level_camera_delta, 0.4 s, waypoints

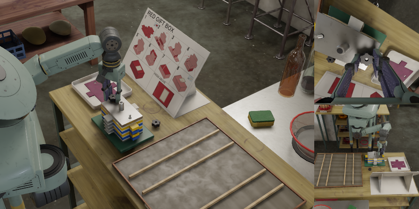R -137 997 1219, 0 100 0, -88 0 47, 31. Base. Camera 1126, 2 65 76, 100 -3 0

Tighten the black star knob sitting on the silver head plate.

R500500500500558500510
